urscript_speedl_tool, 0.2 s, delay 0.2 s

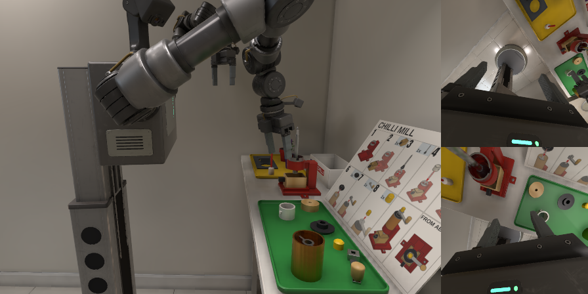R 180 194 780, 21 97 12, 47 0 -88, 65. L 11 -21 1109, 0 100 0, 58 0 -82, 110. Camera 364, 0 22 98, 100 1 0

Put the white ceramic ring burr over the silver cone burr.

speedl(in_tool([-0.140, 0.117, 0.088, 0.30, 0.29, -0.76]), a=5) # right
rq_move(104) # right
speedl(in_tool([0.000, 0.000, 0.000, 0.00, 0.00, 0.00]), a=5) # left
rq_move(0) # left
